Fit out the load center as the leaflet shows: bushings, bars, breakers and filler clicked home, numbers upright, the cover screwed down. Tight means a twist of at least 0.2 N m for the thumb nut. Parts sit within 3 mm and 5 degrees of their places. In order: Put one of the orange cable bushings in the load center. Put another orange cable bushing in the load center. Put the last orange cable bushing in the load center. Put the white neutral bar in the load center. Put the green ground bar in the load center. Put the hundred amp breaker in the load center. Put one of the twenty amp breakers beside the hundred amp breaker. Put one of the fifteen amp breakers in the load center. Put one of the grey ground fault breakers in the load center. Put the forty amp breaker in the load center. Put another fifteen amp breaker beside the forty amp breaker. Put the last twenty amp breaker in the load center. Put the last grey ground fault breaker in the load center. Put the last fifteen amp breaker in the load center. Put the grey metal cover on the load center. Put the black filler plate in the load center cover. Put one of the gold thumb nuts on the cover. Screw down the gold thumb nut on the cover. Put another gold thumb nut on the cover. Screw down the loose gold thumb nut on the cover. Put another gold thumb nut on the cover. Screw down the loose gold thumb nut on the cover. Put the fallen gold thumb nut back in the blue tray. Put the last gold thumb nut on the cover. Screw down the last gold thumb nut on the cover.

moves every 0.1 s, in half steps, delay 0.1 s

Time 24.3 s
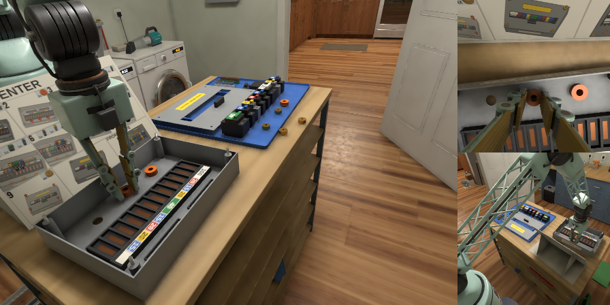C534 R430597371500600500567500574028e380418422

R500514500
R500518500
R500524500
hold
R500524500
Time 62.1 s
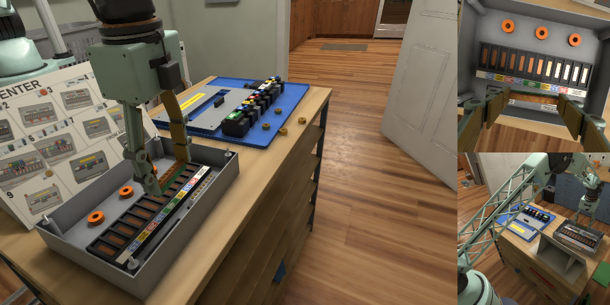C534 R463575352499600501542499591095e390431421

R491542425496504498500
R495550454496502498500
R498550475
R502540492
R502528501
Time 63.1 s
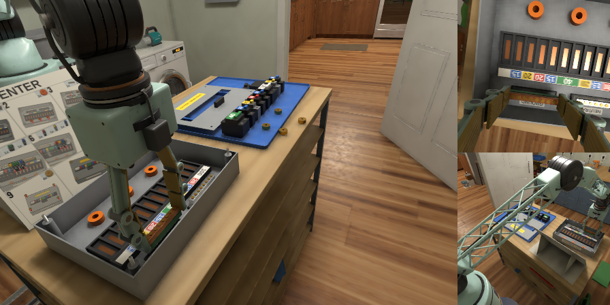C534 R461589335500600500546500589095e390446409

R500506500
R500514500
R500522500
R500524500
R500526500498500499500
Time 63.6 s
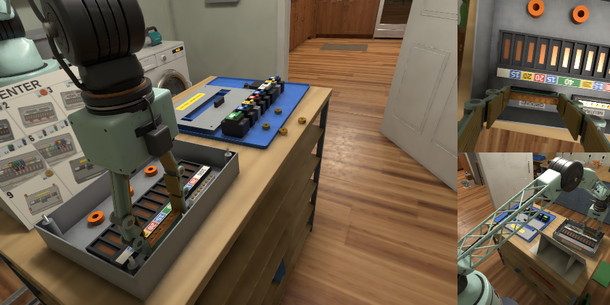C534 R461592335500600500546500589095e391448409

R500526500
R500522500
R500522500
R500524500
hold
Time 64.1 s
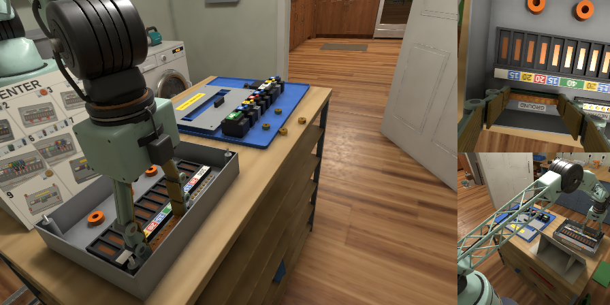C534 R461595335500600500546500589095e391450408

hold
R500512500
R500500500500500500511
R500498500
hold
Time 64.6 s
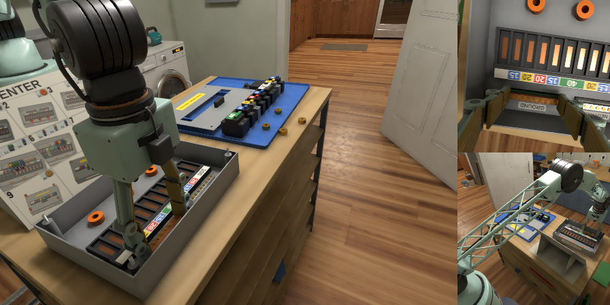C534 R461595335500600499546500589095e391449408

hold
hold
hold
hold
hold
R500484500
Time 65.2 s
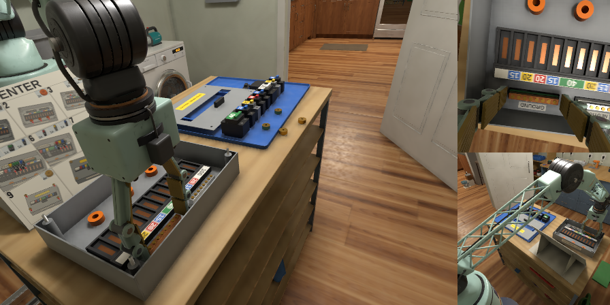C534 R461595335500600499546500589106e391449408

R502464501
R502432505
R506416516501500503460
R517418543501496503460
R530434573502490501460
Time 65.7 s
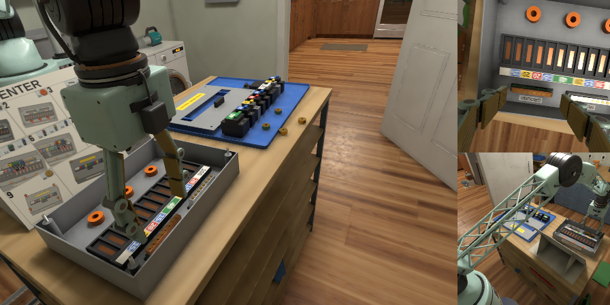C534 R462581337500600499546501589102e389442411

R539458596502484501464
R542472604501480503500
R545488607501474503500
R545494607502470501500
R543494606502466501500
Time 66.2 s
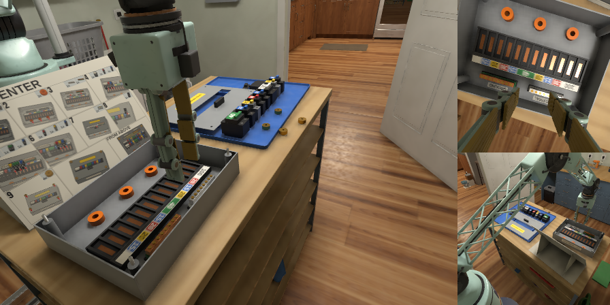C534 R472573362500600499530501596060e393429426

R544496604502464501500
R543496606504464502500
R541496605504466502500
R543496606503466499500
R543496606503466499500
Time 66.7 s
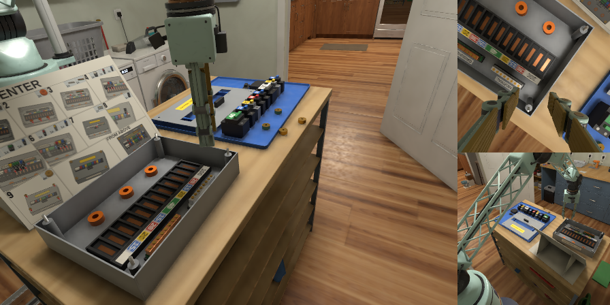C534 R483572389500600499499501600060e400423442

R543498606503466499500
R544498604502464501500
R543496606502464501500
R543494606502466501500
R543496606504466500500
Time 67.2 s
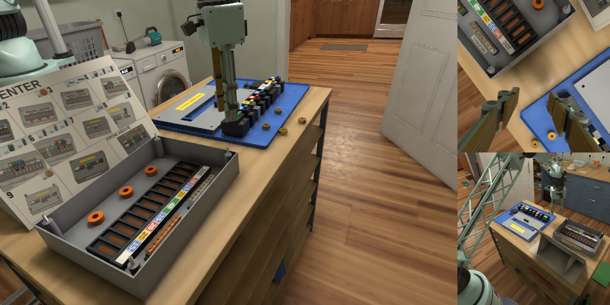C534 R495571416500600498468502595060e406420458

R543496606504466500500
R544498604503466499500
R543498606503466499500
R543496606503466499500
R542496604502464501500
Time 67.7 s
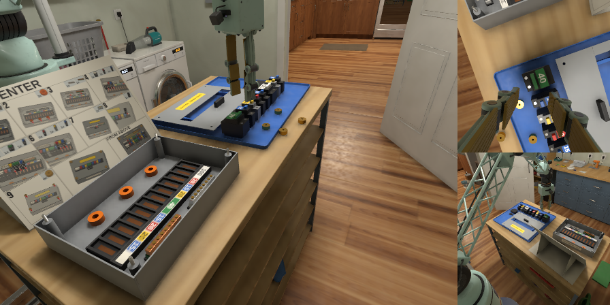C534 R506570443500600499440501580060e413419473

R543496606502464501500
R543498606503466499500
R543498606503468499500
R542498604503472499500
R545502603503476499500
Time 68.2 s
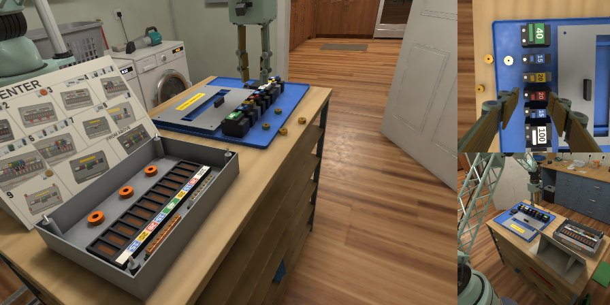C534 R517569470499600499419500559060e419422489

R541508601503482499500
R537512592501486498500
R531520576501492498500
R522530552
R514538531
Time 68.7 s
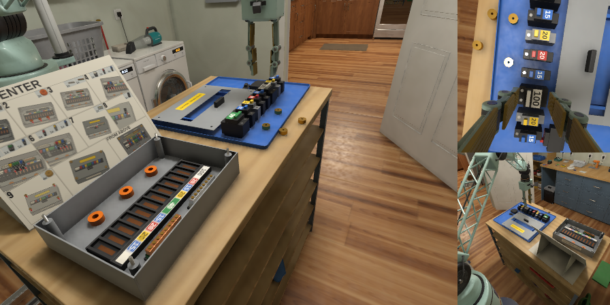C534 R527572493499600499412500547060e425428503

R507532514504498497500
R500524504
R498512499
hold
hold
